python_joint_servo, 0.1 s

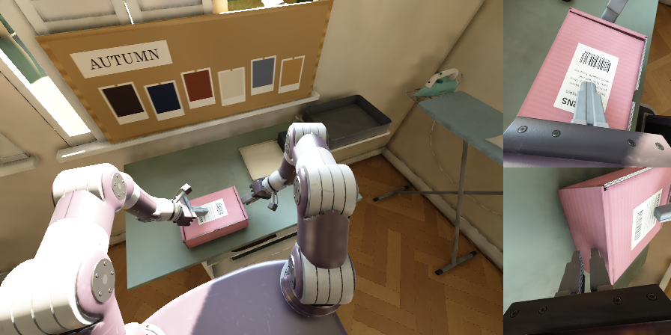R joints 22 43 47 77 73 46 -84, 443 -177 862, 21 66 -73, 1 74 67, 14. L joints -7 35 47 84 90 39 23, 438 -2 897, 11 -65 -75, -99 -17 0, 0. Torso joints 775. Base. Head -22 51. Camera 12 -28 1645, 58 -23 -78, -37 -93 0
right.servo_j([0.381, 0.746, 0.823, 1.343, 1.266, 0.802, -1.463])
right.gripper.move(0.014)
left.servo_j([-0.128, 0.604, 0.819, 1.461, 1.569, 0.686, 0.396])
left.gripper.move(0.000)
torso.move(0.775)
base.move(0.000, 0.000, 0.000)
head.move(-0.381, 0.892)

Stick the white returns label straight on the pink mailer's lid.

right.servo_j([0.374, 0.744, 0.827, 1.344, 1.274, 0.798, -1.466])
left.servo_j([-0.184, 0.614, 0.819, 1.441, 1.611, 0.675, 0.412])
